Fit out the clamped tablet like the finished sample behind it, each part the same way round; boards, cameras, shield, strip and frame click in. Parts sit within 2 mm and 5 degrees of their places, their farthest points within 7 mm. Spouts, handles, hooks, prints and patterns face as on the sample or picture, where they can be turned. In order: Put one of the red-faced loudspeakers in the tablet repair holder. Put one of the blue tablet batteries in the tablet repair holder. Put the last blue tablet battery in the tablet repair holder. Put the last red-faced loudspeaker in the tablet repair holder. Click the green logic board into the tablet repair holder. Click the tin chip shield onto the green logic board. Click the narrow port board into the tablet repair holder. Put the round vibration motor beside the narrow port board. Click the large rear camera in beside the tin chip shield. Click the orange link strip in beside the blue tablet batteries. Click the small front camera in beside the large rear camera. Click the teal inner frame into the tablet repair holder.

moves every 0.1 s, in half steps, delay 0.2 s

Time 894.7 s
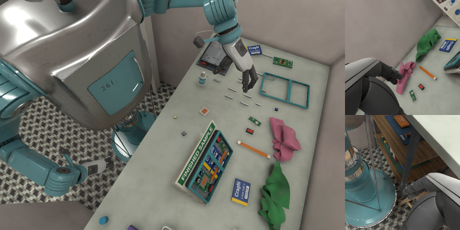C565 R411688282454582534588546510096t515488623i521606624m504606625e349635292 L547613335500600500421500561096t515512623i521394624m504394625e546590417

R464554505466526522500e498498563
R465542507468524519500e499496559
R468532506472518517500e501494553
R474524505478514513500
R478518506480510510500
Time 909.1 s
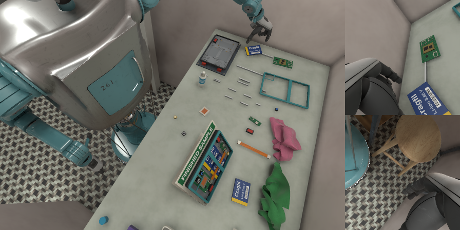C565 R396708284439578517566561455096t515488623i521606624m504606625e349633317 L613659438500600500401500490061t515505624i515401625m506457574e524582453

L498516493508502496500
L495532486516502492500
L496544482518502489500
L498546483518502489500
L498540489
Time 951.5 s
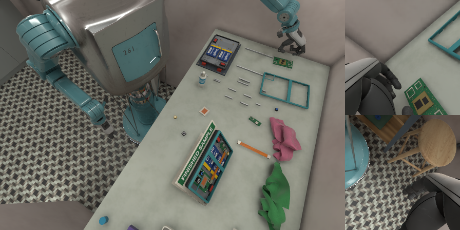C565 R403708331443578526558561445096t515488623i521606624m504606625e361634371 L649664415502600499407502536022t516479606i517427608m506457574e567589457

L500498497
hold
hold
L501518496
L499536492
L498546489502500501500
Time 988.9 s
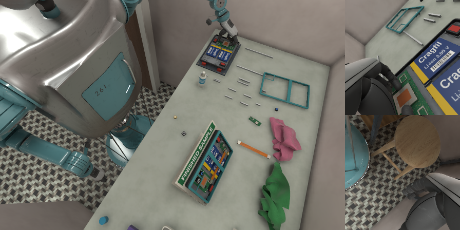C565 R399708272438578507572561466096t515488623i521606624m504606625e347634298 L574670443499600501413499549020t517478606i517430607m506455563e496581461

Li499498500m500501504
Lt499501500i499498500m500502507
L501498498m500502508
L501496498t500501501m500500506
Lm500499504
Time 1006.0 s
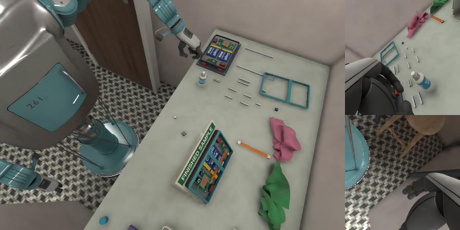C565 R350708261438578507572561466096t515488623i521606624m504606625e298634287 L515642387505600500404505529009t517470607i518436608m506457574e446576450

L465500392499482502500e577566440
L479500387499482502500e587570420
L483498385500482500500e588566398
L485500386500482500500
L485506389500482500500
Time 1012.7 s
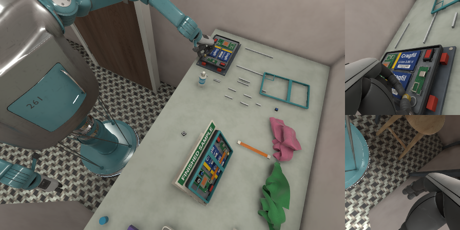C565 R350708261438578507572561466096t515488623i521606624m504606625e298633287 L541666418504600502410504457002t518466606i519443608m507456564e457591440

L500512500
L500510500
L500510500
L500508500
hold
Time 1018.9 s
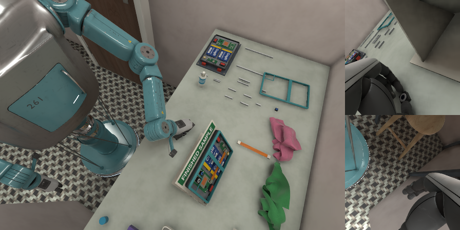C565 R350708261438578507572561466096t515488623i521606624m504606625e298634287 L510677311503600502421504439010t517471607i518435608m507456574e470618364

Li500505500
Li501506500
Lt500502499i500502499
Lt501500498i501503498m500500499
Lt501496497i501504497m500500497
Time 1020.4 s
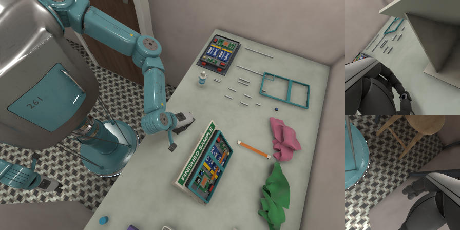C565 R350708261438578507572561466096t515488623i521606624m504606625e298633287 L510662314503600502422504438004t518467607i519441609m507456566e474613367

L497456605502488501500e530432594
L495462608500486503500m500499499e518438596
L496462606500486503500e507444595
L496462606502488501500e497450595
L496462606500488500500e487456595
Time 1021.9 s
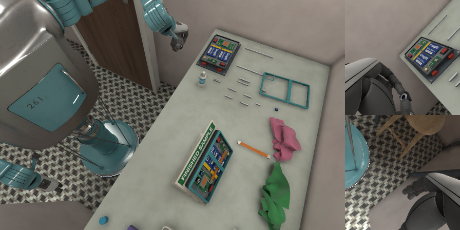C565 R350708261438578507572561466096t515488623i521606624m504606625e298634287 L506628395502600502444503417004t518467607i519441609m507455563e462580437

L499488534500496500500
hold
hold
hold
hold
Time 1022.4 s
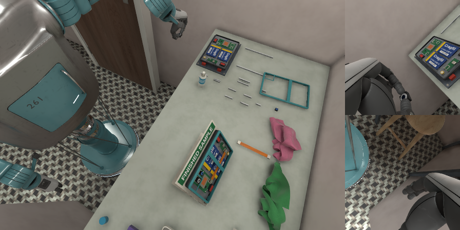C565 R350708261438578507572561466096t515488623i521606624m504606625e298634287 L506624405502600503447503415004t518467607i519441609m507455563e454579445

B501501499
B508504490
B521509474
B534515458
B544519446
B550521439
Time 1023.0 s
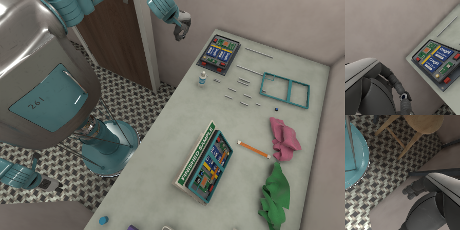C565 R350708261438578509571560464096t515488623i521606624m504606625e300634289 L509624402503600503446504416004t518467607i519441609m507455563e462579441

B550521438
B545519444
B535516455
B522510471
B509504488
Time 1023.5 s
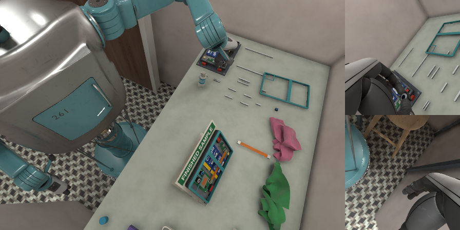C565 R363708262442578523560561448096t515488623i521606624m504606625e319634300 L551625361502600502427503431004t518467607i519441609m507455563e511579412

hold
hold
hold
hold
hold
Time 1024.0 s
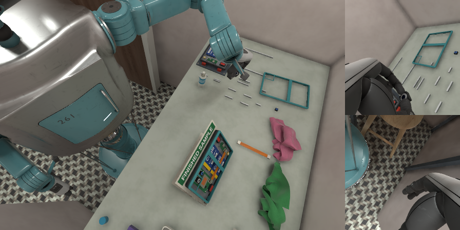C565 R365708262443578526558561445096t515488623i521606624m504606625e323634303 L557624351503600502424504435004t518467607i519441609m507455563e521579404

hold
L504508521500498500500
L514518545500494500500
L521528573500492500500
L526534589500490500500
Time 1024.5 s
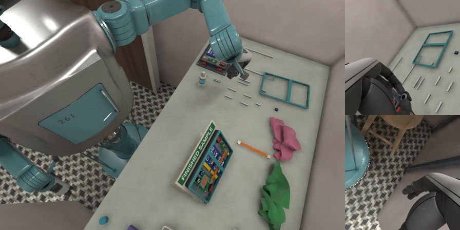C565 R365708262443578526558561445096t515488623i521606624m504606625e323634303 L557625351503600502424504435004t518467607i519441609m507455563e520579406

L527538597500490500500
L529538601500488500500
L528538603500488500500
L528540603501488498500e455502537
L529540601501488498500
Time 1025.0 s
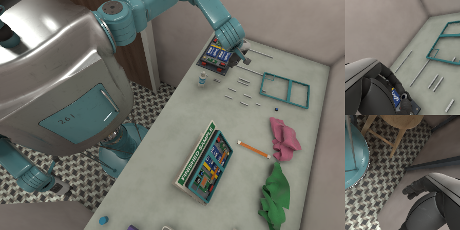C565 R365708262443578526558561445096t515488623i521606624m504606625e323634303 L564634375502600502431503428004t518467607i519441609m507455563e508579418

L529538601500488500500
L528538603500488500500
L529538601500490497500
L529540601501490498500
L529540601500488500500e500504500
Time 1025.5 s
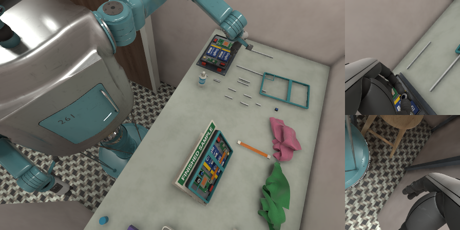C565 R365708262443578526558561445096t515488623i521606624m504606625e323634303 L572645403501600503439503421004t518467607i519441609m507455563e499579425

L529538601500488500500e508510496
L529538599501488498500i501507496e510510493
L526540589501490498500
L522542574501492498500
L515540546501494498500
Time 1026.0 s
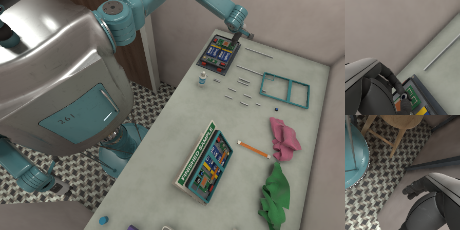C565 R365708262443578526558561445096t515488623i521606624m504606625e323633302 L579655430501600503448503415004t518467607i518441609m507455563e500580425

L507536520
L502522507
hold
hold
hold
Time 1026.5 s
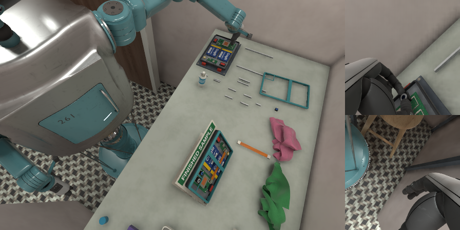C565 R365708262443578526558561445096t515488623i521606624m504606625e323634303 L583665441502600503451504413004t518468607i518441609m507455563e505582421

hold
hold
L498502499
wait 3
L497504500500502500500
L496510499500504500500
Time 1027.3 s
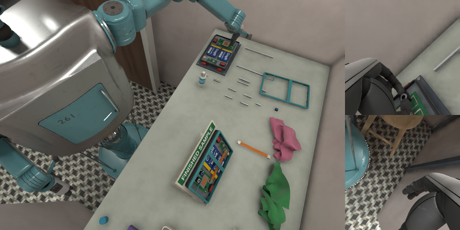C565 R365708262443578526558561445096t515488623i521606624m504606625e323634303 L583665441502600503451504413004t518468607i518441609m507455563e505582421

L498512499
L501512498
L500512500
L500510500
L500508500
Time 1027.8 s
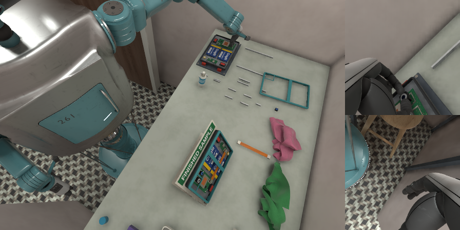C565 R365708262443578526558561445096t515488623i521606624m504606625e323634303 L582667441502600504450504414004t518468607i518441609m507455563e506582420

L500506500
hold
hold
Lt500497499i501505497
Lt500499499i500502499
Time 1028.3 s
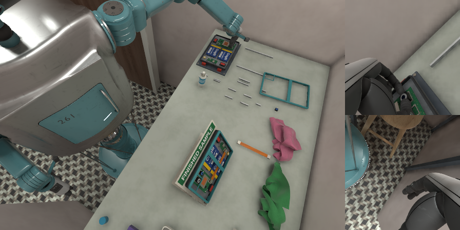C565 R365708262443578526558561445096t515488623i521606624m504606625e323634303 L582669441502600503450504414004t518468607i518441608m507455563e507582419

Lt500501500i500499500
Lt500502500
Lt500503500i500498500
Lt500503500i500497500
Lt500501500
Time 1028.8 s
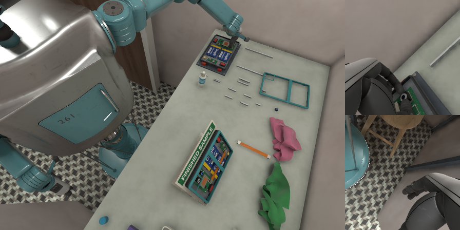C565 R365708262443578526558561445096t515488623i521606624m504606625e323634303 L582669441502600503450504414006t518469607i518440609m507455563e507582419

Li500497500m500501504
Lt500499500m500500506
Lm500500506
Li500500499m500500506
L500494500m500501505
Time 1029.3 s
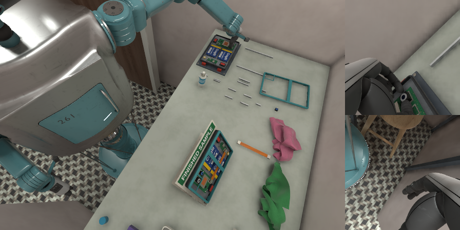C565 R365708262443578526558561445096t515488623i521606624m504606625e323634303 L582669441502600503450504414009t518470607i518436609m507456568e507582419

L500488500
L499486502496500502500m500500502
L499488502492500504500
L502492501
hold
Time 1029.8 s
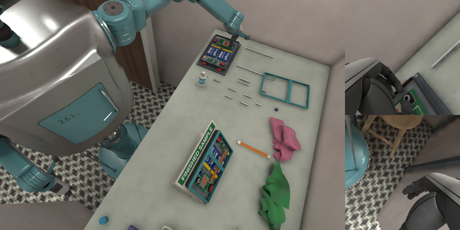C565 R365708262443578526558561445096t515488623i521606624m504606625e323634303 L582667441501600502450502414008t518470607i518436608m507457573e506582420

hold
L500500500t500497500i500503500
Lt500495499i500505500
hold
L499502502t500497500i501505500
Li501505500
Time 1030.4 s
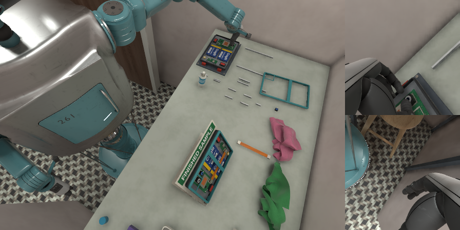C565 R365708262443578526558561445096t515488623i521606624m504606625e323634303 L582666441500600500450500414005t518468607i518439608m507456574e505582420

L500500500t500499500i501505500
Lt499498500i500505500
Lt499497500i500505500
Lt500497500i500503500
Lt500497500
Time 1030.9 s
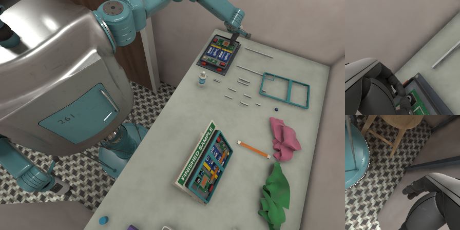C565 R365708262443578526558561445096t515488623i521606624m504606625e323634303 L582666441500600500450500414000t518464606i519446608m507456574e505582421

Lt500496500
L500502500t500495500
Lt500499499i500502499
L500502500t501498498i501503498m500500498
L500504500m500500497
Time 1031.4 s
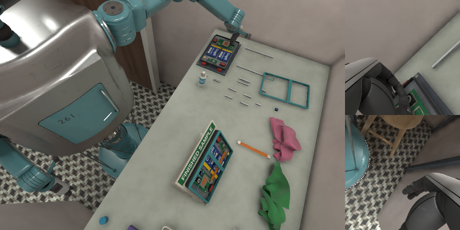C565 R365708262443578526558561445096t515488623i521606624m504606625e323634303 L582666441500600500450500414000t517460607i519448608m507456574e506582420

L500506500m500500497
L500506500m500500497
L500508500
L498510499m500500498
L498512499
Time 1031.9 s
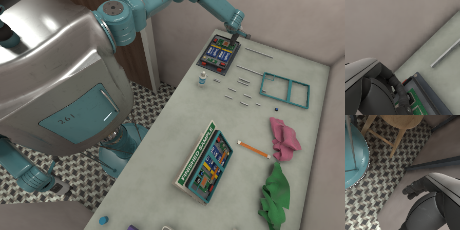C565 R365708262443578526558561445096t515488623i521606624m504606625e323634303 L582668441500600500450500414000t518460606i520449608m507456570e506582420

L498516499t501493496i501507496
L498518499t502488493i502512493m500500499
L497522498t502485492i502514492m500500497
L496524499
L496526499m500500497
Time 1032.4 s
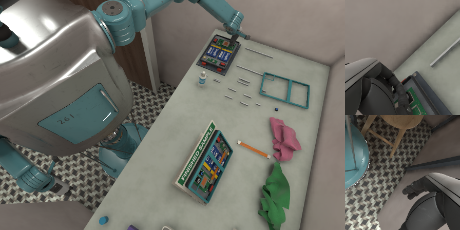C565 R365708262443578526558561445096t515488623i521606624m504606625e323633303 L582669441501600500450501413000t518459605i520449606m507456568e507582419

L497528498m500500497
Lm500499498
Lm500499498
hold
hold
L498512499
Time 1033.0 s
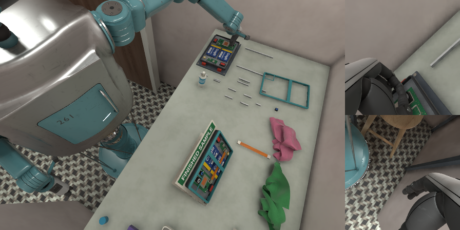C565 R364709262443578526558561445096t515488623i521606624m504606625e323634302 L582669441502600500450501413000t518459604i520449606m507455563e507582419

L500500500t502486493
L500496500t501491495i501509495m500500503
L498490499t501499498i500499499m500501506
L500472497500502500500t500505500i498492500m500503509
L500458490500506500500t500502501i499495501m499501508e476496519
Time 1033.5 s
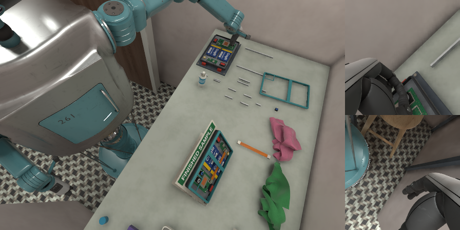C565 R365708262443578526558561445096t515488623i521606624m504606625e323634303 L582668441500600500450500414000t518459606i520450607m507455564e506582420

L500452470500518500500t500507501i499492501m499500506e468494523
L501452451500530500500t500509502i499492501m500500502e468494523
L501460441500536500500m500499501
L501468438501538498500t500504500i499496500
L501472438501538498500
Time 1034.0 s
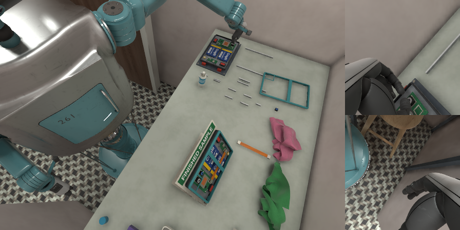C565 R365708262443578526558561445096t515488623i521606624m504606625e323634303 L582657434500600500437500423005t518468607i518439608m506457574e500581425

L502470437500538500500
L500470436500538500500
L499472437500536500500
L501472438500536500500
L502472437500538500500
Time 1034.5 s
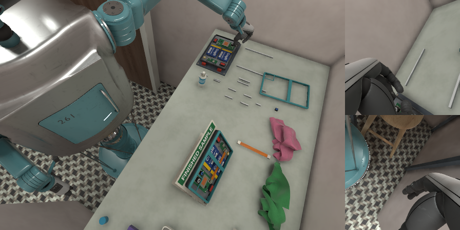C565 R365708262443578526558561445096t515488623i521606624m504606625e323634303 L583649419501600501416501446009t518470606i518436608m506456574e495578428

L501472438498538499500
L501470438498538499500e496502502
L501470438498536499500e500504500
L502472437500536500500
L500472436501538498500
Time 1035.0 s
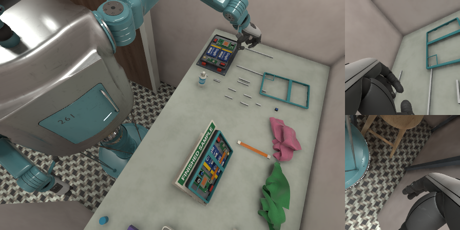C565 R365708262443578526558561445096t515488623i521606624m504606625e323634303 L583641400502600500402502481009t518470606i518436608m506456574e494577428

L501472438500538497500
L501470438498538499500
L502470437500538500500
L502472437500536500500
L501472438498536499500
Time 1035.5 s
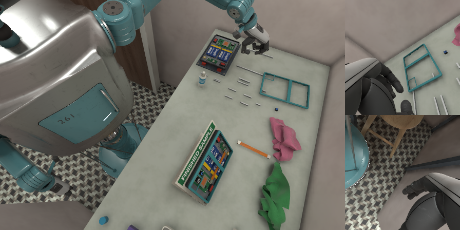C565 R365708262443578526558561445096t515488623i521606624m504606625e323634303 L583633384504600500401504516009t518470606i518436608m506456574e496577427

L499474444498534499500
L501476451498530499500
L502484464500522500500
L501488476500516500500
L500494487
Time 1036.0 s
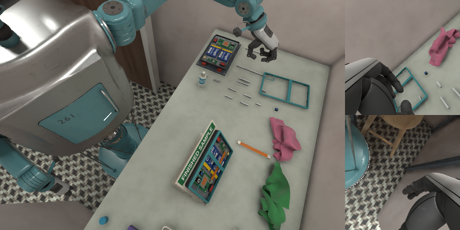C565 R365708262443578526558561445096t515488623i521606624m504606625e323634303 L584627370504600498410504543009t518470606i518436608m506456574e501577424

hold
hold
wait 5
R500502500 Le500506500
R500506500
R500510500e500508497 L500498500e500516500
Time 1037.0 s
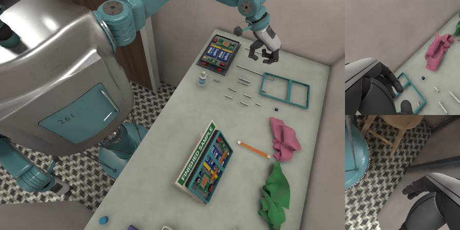C565 R365708262443578526558561445096t515488623i521606624m504606625e323634303 L584625367504600498413504549009t518470606i518436608m506456574e503577423

R500516500e500514497 Le500520500
R500524500e500520497 Le498524499
R500528500e500524497 Le500528497
R500532500e500526497 Le500532497
R500536500e502528497 L500498503e501534496
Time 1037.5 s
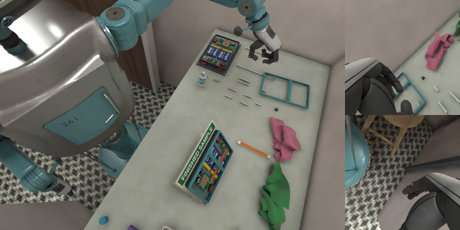C565 R365713262443578526558561445096t515488623i521606624m504606625e323636302 L584625367504600498413504549009t518470606i518436608m506456574e503581422

R499538502e502530497 Le504536495
R499542502e502532497 L500498500e505540494
R500542500e502534497 Le506540492
R500542500e502534497 Le506540492
R500542500e502534497 Le507542490
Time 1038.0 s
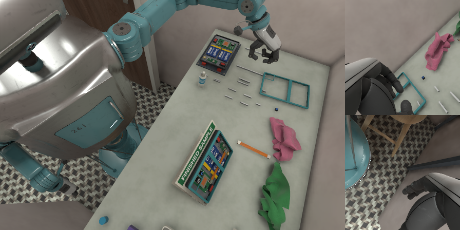C565 R365723262443578526558561445096t515488623i521606624m504606625e323644301 L584625367504600498413505549009t518470606i518436608m506456574e503591421

R500542500e504532495 Le507542490
R500540500e504530495 L500500500e510538490
R500536500e504526495 Le510534490
R500532500e504524498 Le509530492
R500528500e504520498 L500502500e509526492
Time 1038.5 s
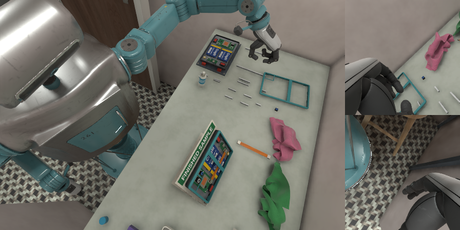C565 R365734262443578526558561445096t515488623i521606624m504606625e324653301 L584625367504600498413505549009t518470606i518436608m506456574e505602419

R500524500e502518497 Le508522493
R501518498e502514497
R501512498
hold
hold
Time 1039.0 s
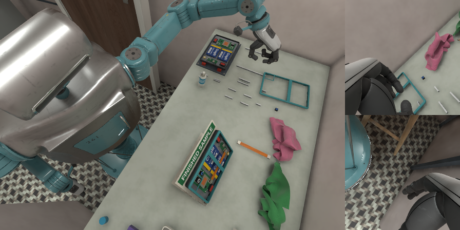C565 R365740262443578526558561445096t515488623i521606624m504606625e325658300 L584625367504600498413505549009t518470606i518436608m506456574e507608417

hold
L502508487500508500500
L502516474500516500500
L501524458500524500500
L501528446500530500500
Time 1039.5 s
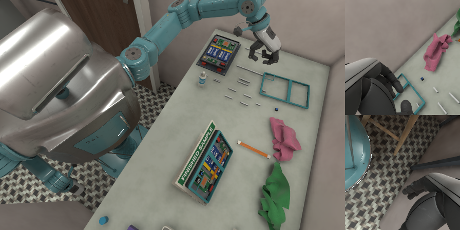C565 R365741262443578526558561445096t515488623i521606624m504606625e325658300 L584625366504600498414505551009t518470606i518436608m506456574e508608416

L503530440500536500500
L501532438500536500500
L501534438499536502500
L501532438499536502500
L503532440500536500500
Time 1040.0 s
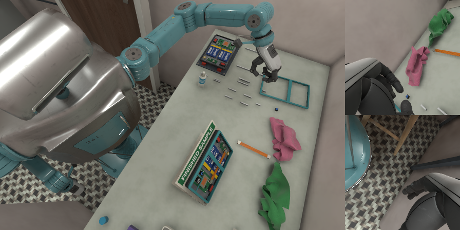C565 R365741262443578526558561445096t515488623i521606624m504606625e325658300 L584633350503600497434504575009t518470606i518436608m506456574e513609412

L503532440500536500500
L501532438500536500500
L502532437500538500500
L502532437498538499500
L501534438498536499500
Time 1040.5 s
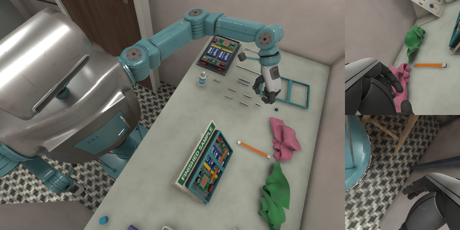C565 R365741262443578526558561445096t515488623i521606624m504606625e325658300 L585642334501600496463504593009t518470606i518436608m506456574e522610404

L501534438500536500500
L501532438500536500500
L502532437500536500500
L503532440500536500500
L501532438500536500500
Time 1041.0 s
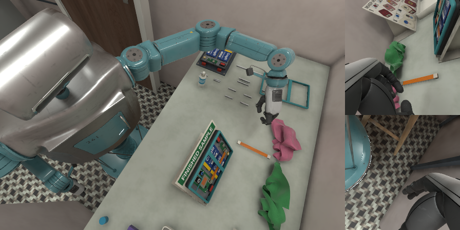C565 R365741262443578526558561445096t515488623i521606624m504606625e325658300 L585651317500600495496505600009t518470606i518436608m506456574e532613390

L501530438500536500500
L501532438501536498500
L503532440501536498500
L502530444500532500500
L501524451500528500500
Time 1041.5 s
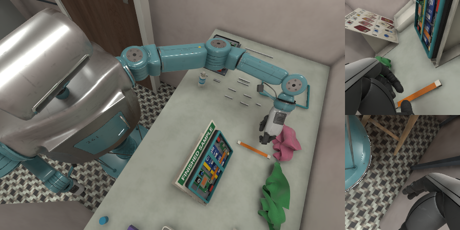C565 R365741262443578526558561445096t515488623i521606624m504606625e325658300 L585658302498600496526505596009t518470606i518436608m506456574e540617369

L502518464501520498500
L501512476501514498500
L501506488
L501502496500502500500
hold
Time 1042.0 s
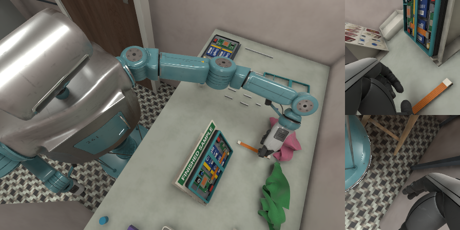C565 R365741262443578526558561445096t515488623i521606624m504606625e325658300 L586664291497600496548504588009t518470606i518436608m506456574e541618347

hold
L498516503
L494532505
L492544507e500516527
L492546504498498499500e501518526
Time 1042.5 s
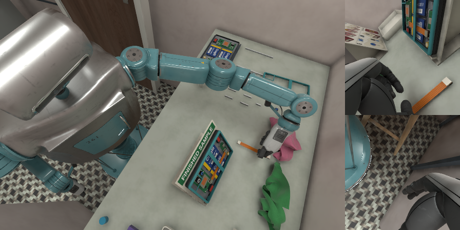C565 R365741262443578526558561445096t515488623i521606624m504606625e325658300 L585666291497600496548504587009t518470606i518436608m506456574e541619346

L495542504e501516516
L499532502e498514503
L500518500
hold
L500500500
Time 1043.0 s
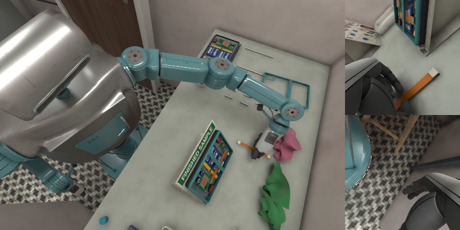C565 R365741262443578526558561445096t515488623i521606624m504606625e325658300 L584677292498600496547504588009t518470606i518436608m506456574e541623351

hold
Lt500497500i500503500
Lt500495500i500505500
hold
Li501505500
Li501505500
